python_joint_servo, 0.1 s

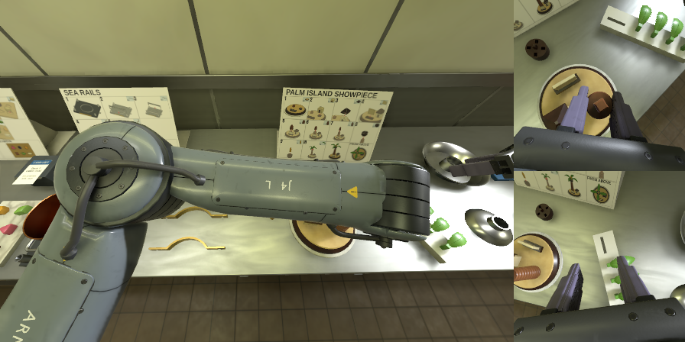R joints 168 79 -145 94 -84 17 -98, 471 -534 284, 43 16 -89, 36 -93 0, 49. L joints 113 -15 -94 87 -61 -4 -36, 404 -278 206, 33 -43 -84, -79 -61 0, 32. Torso joints 554. Base. Camera 231 -2 636, 56 -1 -83, -2 -100 0
right.servo_j([2.929, 1.386, -2.534, 1.645, -1.467, 0.297, -1.703])
right.gripper.move(0.049)
left.servo_j([1.967, -0.268, -1.636, 1.518, -1.068, -0.070, -0.625])
left.gripper.move(0.032)
torso.move(0.554)
base.move(0.000, 0.000, 0.000)

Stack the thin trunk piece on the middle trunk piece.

left.servo_j([1.960, -0.288, -1.642, 1.508, -1.061, -0.078, -0.625])
left.gripper.move(0.026)
